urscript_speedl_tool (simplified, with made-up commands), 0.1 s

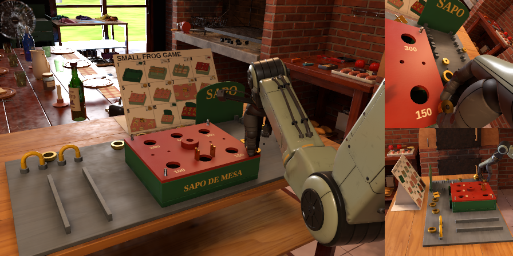R 176 411 846, 0 100 0, 22 0 97, 21, tips 19 35 149, 31 75 150, 8 75 150, -13 49 79. Base. Camera 522, 1 39 92, 100 -3 0

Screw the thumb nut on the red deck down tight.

speedl(in_tool([0.000, 0.000, -0.005, 0.01, 0.00, 0.47]), a=5)
rq_move(247)
set_thumb([0.006, 0.059, -0.027])
set_index([-0.005, -0.030, -0.013])
set_middle([-0.001, -0.027, -0.011])
set_ring([0.000, 0.000, 0.000])
set_base([0.000, 0.000, 0.00])
